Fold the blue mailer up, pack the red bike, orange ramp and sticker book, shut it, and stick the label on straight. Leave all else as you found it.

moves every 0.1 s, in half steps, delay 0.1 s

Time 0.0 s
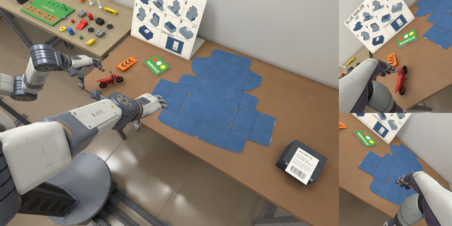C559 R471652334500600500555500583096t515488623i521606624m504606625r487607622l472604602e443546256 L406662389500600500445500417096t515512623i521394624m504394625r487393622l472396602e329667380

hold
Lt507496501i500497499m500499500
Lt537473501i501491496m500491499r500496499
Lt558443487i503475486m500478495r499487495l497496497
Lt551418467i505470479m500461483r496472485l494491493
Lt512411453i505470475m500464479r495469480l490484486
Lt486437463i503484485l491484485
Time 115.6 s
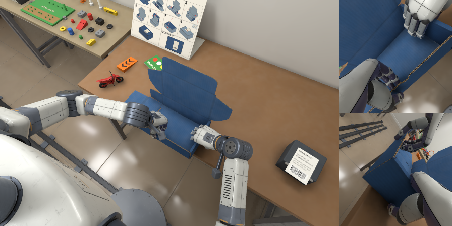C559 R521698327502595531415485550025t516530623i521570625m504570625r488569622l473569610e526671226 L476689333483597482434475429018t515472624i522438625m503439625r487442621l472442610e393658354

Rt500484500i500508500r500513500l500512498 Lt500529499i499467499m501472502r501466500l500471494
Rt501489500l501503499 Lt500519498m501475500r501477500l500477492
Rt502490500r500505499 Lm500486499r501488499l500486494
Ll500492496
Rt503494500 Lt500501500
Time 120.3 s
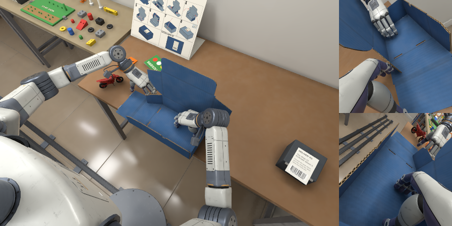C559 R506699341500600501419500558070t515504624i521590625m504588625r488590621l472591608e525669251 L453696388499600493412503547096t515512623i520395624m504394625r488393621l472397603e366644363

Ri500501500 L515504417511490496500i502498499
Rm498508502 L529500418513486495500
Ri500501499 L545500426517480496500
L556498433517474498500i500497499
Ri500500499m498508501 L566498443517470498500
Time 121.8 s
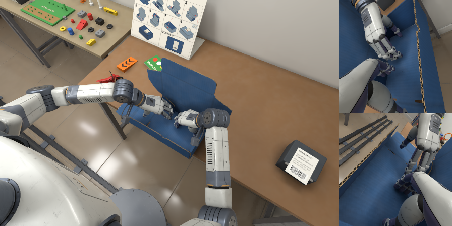C559 R506699341500600501419499558070t515504624i521590625m504589625r488590621l472591608e525669251 L474695358502599514401500510096t515512623i521395624m504394625r488394621l472396602e368654357

L505506507
R502532498m498511502 L504508509
hold
Ll498497498
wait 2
L479504510498510502500
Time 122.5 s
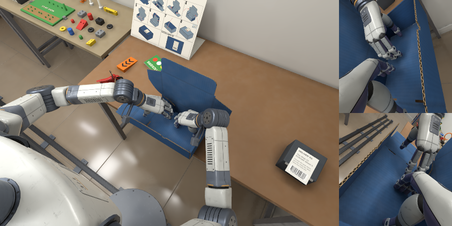C559 R506699341501600501419500558069t515505625i521589625m504589625r488590621l472591608e525669251 L474695358502599514401500510096t515512623i521395624m504394625r488394621l472396602e368654357

Rm499511502 L456502515493520503500
Rt501502500 L431502525491530502500
Ri500501500 L418502535489532504500
L406500544487532503500
Rm498511502 L403498548487530505500l500499499
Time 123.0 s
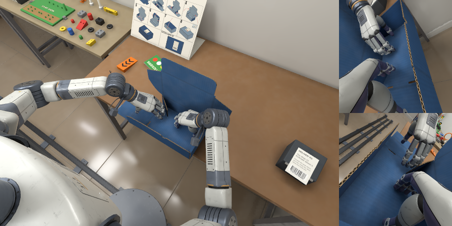C559 R506699341501600501419500558069t515505625i521588625m504589625r488590621l472591608e525669251 L462695362502599510404500527096t515512623i521395624m504394625r488394621l471396602e358647359

Rt500502500 L401496547488526506500
L398498542491524504500l501500500
L395500529493520503500
Rm498512502 L392502514495516503500
L398504487497512503500
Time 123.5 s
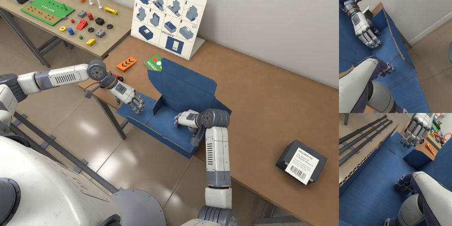C559 R506699341500600502419499558070t515505624i521589625m504589625r488590621l472591608e525669251 L437694370501600502412500547096t515512623i521395624m504394625r488394621l472397603e342637357

L406506462498508502500
L422508437
L435508424498502502500
Rt500501500 L453508426
L466508441
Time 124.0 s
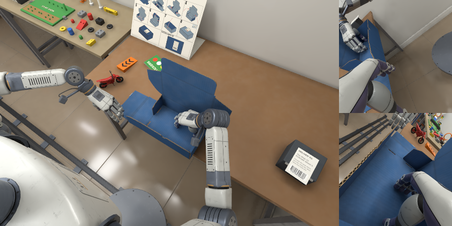C559 R506699341500600502419499558070t515505624i521589625m504589625r488590621l472591608e525669251 L416695360500600501415500552096t515512623i521395624m504394625r488394621l472396602e324624349

Rm498512501 L483506467
hold
hold
hold
hold
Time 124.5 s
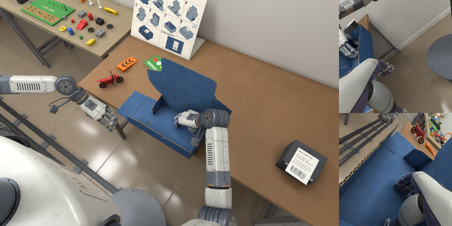C559 R506699341500600502419499558070t515505624i521589625m504589625r488590621l472591608e525669251 L411695351500600500415500553096t515512623i521395624m504394625r488394621l472396602e320618346

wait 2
Le499508496
Rm498512502 Le496516491
Rt501500501 Le495522487
Le497524487
Le494528482
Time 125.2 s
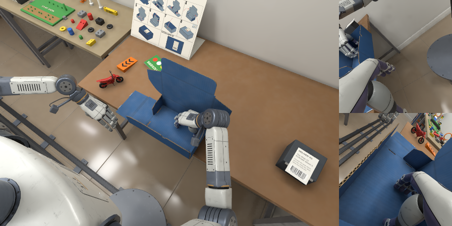C559 R506699341500600502419499558070t515505624i521589625m504589625r488590621l472591608e525669251 L411695351500600500415500553096t515512623i521395624m504394625r488394621l472396602e319621344

Le496534481
Rt501500500 Le497536479
Le500530484
hold
hold
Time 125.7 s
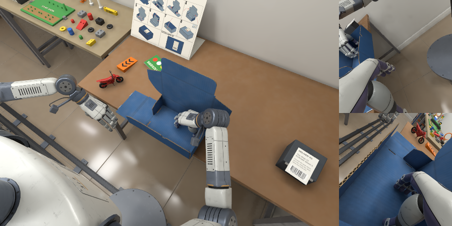C559 R506699341501600501419500558070t515505625i521589625m504589625r488590621l472591608e525669251 L411695351500600500415500553096t515512623i521395624m504394625r488394621l472396602e318628340

hold
L525506491
Rt501500500 L546508478
L570510471
L578510483
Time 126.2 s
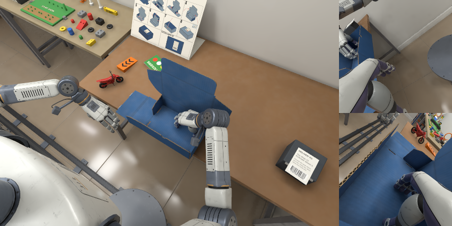C559 R506699341501600502419500558070t515505625i521589625m504589625r488590621l472591608e525669251 L414696349500600500415500553096t515512623i521395624m504394625r488394621l472396602e321633340

Rm498513501 L575508515
L563504547
L561502565
Rt501499500 L565500566
L575500556l498499500
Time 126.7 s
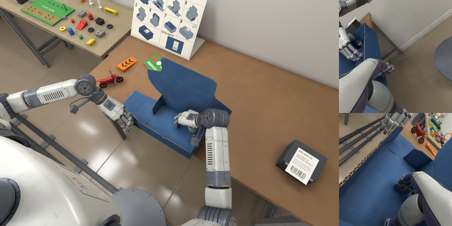C559 R506699341501600501419500558070t515505624i521589625m504589625r488590621l472591608e525669251 L431697353500600500415500553096t515512623i521395624m504394625r488394621l473396602e335649344

L582500543
L589500524500502500500
L590500508500504500500l498499499
L587500485500508500500l500499500
L579498467500510500500
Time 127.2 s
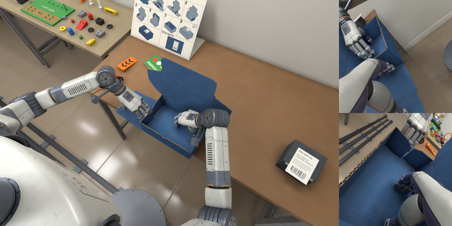C559 R506699341500600501419500558070t515504624i521589625m504589625r488590621l472591608e525669251 L452696361500600500416500554096t515512623i521395624m504395626r488394621l471396602e360658351

L560498454500512500500l501500500
L540500450500512500500l501500500
L520502468i500497499
Rm498513502 L509500490
L496490518500496500500i500497499
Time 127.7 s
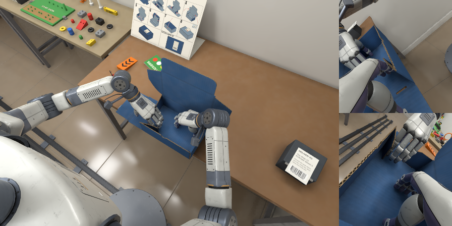C559 R506699341500600501419500558070t515505624i521589625m504589625r488590621l472591608e525669251 L462695351500600500421499561096t515512623i521395625m504394625r488394621l472395602e368660351

L488474536500490500500
L480452545498488500500l499500500
Rm498514502 L474434541498488500500
L462422530497488495500
L450422521495486493500i501500500
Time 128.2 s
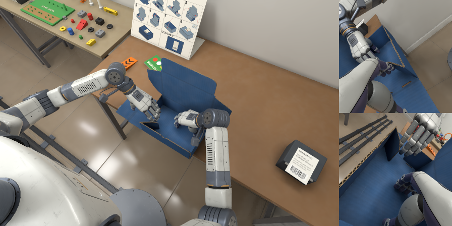C559 R506699341500600502419499558070t515504624i521589625m504589625r488590621l472591608e525669251 L459687357500600500417500555096t515512623i521393624m504394625r488394621l472395602e364656354

L426446512494486490500i500501500
L408474506492484490500
Rt500498500 L396500499494484492500
L394514498494484492500
L394528496494484490500e373438434
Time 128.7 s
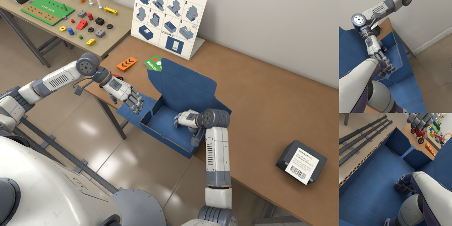C559 R506699341500600502419499558070t515505624i521589625m504589625r488590621l472591608e525669251 L441675359508600497411509544096t515512623i521394624m504394625r488394621l472395602e342648350

Rm498514501 L400540496494484488500e380416434
L411554496494486488500e404408445
L422562499494488488500e428412457
L436562500494490490500e452450458
L451554499496490491500e470486458
